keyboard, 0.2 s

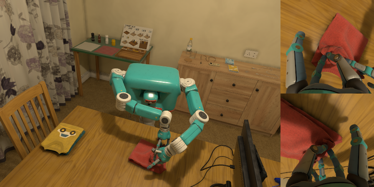R 219 984 854, 3 98 -17, 79 -13 -60, 1, tips 0 -7 123, 76 0 122, 0 8 123, -76 0 122. L 161 977 735, -47 86 18, -67 -48 56, 0, tips 0 4 125, 75 0 122, 0 -9 126, -76 0 122. Base. Camera 1056, 4 56 83, 100 -7 0

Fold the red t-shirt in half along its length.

R> d1 f6 s1 x1 L> d1 f6 s1
